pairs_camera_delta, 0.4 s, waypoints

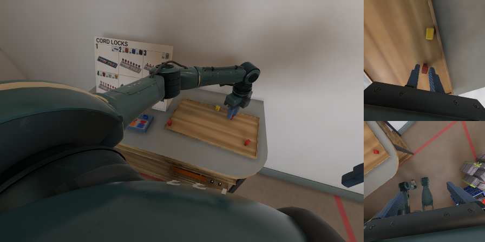R 336 129 219, 0 67 74, 77 47 -43, 110. L 233 -31 660, 0 67 75, 82 -43 38, 24. Base. Head 40 48. Camera 1281, 0 -67 -74

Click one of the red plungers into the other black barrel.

L: position x=+0 y=+1 z=+1 rotation rx=+0.0 ry=+0.4 rz=-0.3 grip=-24
